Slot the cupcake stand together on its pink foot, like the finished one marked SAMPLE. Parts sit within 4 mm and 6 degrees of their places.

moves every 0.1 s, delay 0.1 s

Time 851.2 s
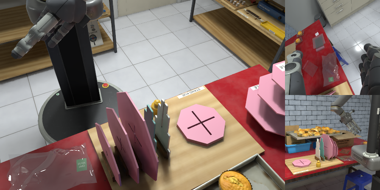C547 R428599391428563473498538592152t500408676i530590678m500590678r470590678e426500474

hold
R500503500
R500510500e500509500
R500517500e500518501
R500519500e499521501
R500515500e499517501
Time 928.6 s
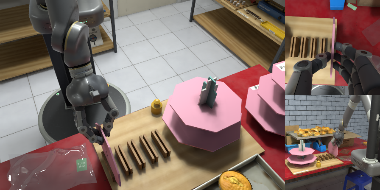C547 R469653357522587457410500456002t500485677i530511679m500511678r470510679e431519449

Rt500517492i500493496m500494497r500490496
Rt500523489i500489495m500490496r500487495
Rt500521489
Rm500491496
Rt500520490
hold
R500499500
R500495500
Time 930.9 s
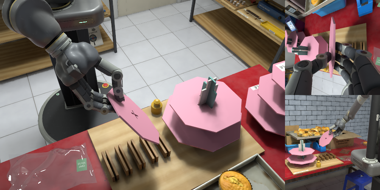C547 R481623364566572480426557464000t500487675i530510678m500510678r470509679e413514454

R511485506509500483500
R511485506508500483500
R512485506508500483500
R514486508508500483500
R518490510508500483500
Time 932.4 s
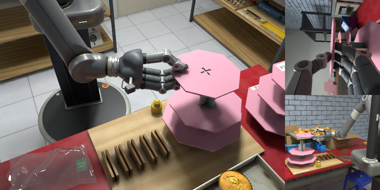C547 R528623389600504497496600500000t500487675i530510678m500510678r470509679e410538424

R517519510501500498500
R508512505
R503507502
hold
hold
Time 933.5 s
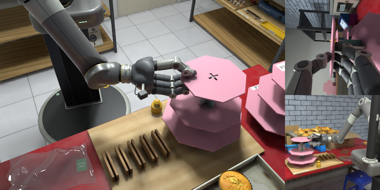C547 R534632393600503497497600500000t500487675i530510678m500510678r470509679e415548417

R500501500500500508500
R500500501500500512500
R500499500501500515500
R501498500501500517500
R501499500500500518500
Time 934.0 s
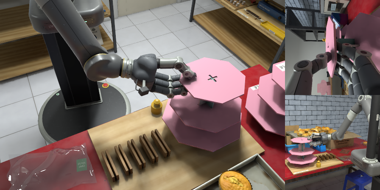C547 R534633393598521497479598499000t500488675i530510678m500510678r470509679e419538424

R501499500500500517500
R501499500500500517500
R501499500500500517500t500518492i500487494m500488494r500486493
R500500500501500516500
R501500500501500513500
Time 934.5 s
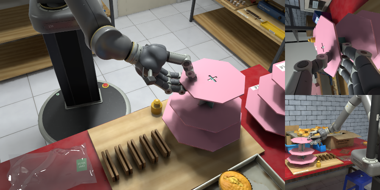C547 R535633393587550498450587500000t500488675i530511679m500512679r470511680e426525439

R500500500500500508500
R499500500500500504500
hold
R500501500
hold
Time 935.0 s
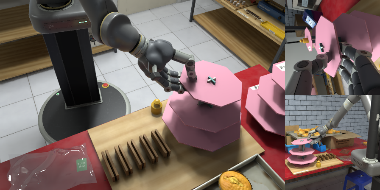C547 R535633393580560498440580500000t500488675i530511679m500512679r470511680e429522444

hold
R499502500
R499504500500500500500t500516493i500486493m500487494r500484493
R499507501500500499500
R499510501501500498500
R499511500501500497500
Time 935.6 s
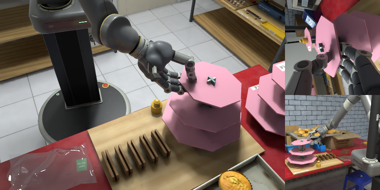C547 R535634393580560498440580500000t500488675i530511679m500512679r470511680e429523443

R499511500501501498500
R499510501501501499500
R499508501
R499506500
R499505500
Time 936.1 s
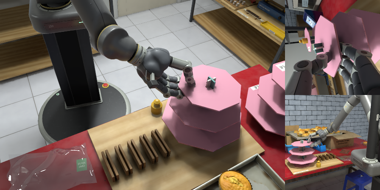C547 R534639393582556498444583502000t500488675i530511679m500512679r470511680e428526438

hold
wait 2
Rt500508497i500492497m500493497r500492496
Rt500499500i500499500m500499500r500499500
Rt500499500i500501500m500501500r500501500
Rt500498500i500503499m500503499r500502499
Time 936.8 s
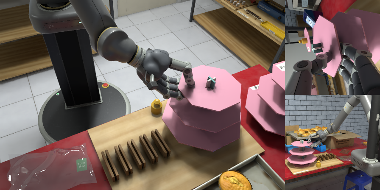C547 R534640393583556498444583502002t500487675i530512680m500513679r470512680e428527437

Rt500497500i500504499m500504499r500504499
Rt500492500i500509499m500508499r500509499
Rt500490501i500507500r500509499
R501500501t500491501i500504500m500504500r500505499
Rt500498501m500501500
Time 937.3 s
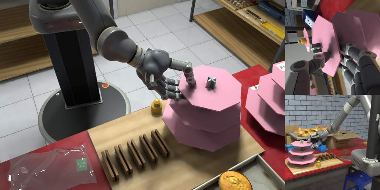C547 R534641393582557498443582502017t500479675i530520678m500520678r470520679e428527437

Rr500499500
R499500500r500499500
R497499500500499502500t500501500
R493499500500500504500
R489498500500500507500
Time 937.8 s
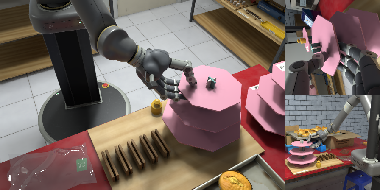C547 R533640393581559498441581502020t500477676i530521679m500521678r470521678e428526438

R485498500499499509500
R481498500498498509500
R478499502497496509500t500492500i500508500m500508500r500508500
R478499503495493509500t500484500i500516500m500516500r500516500
R480499505493491508500t500479500i500518500m500519500r500519500
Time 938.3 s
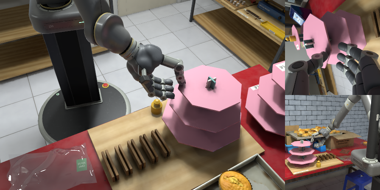C547 R523640394571571499429570496028t500474676i530525679m500525678r470525678e429521446

R483499506491488507500i500515500m500515500r500516500
R485499508490487507500m500509500
R486499508489487507500
R487499508490487506500
R487500509490487507500
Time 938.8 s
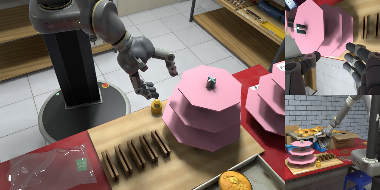C547 R514639398561580500425557466064t500456676i530542679m500543678r470543678e428516453

R488502509490487507500t500499500
R489504510490487507500
R491508510490487507500
R493512512490487507500
R495516512489487507500
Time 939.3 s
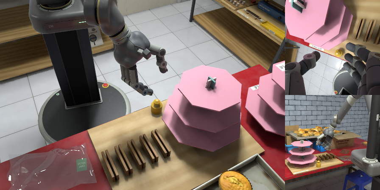C547 R508642403551586498430540441065t500455676i530543679m500543678r470543678e428513459

R495518513489487506500
R496518513490487506500
R496518513490487507500
R496519513490487507500
R496519512490488506500
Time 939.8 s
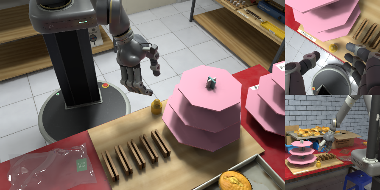C547 R505651409541591492445518419065t500455676i530543679m500543678r470543678e431513460

R497521510491490506500
R501523507493493505500
R504523503496495503500
R505522499
R504517498
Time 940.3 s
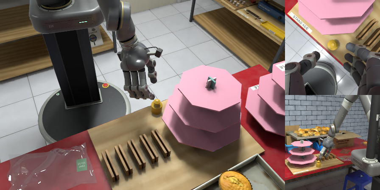C547 R505665414535593485459500409065t500455676i530543679m500543678r470543678e438517458

R504511499
R502506500
hold
R500500499
hold
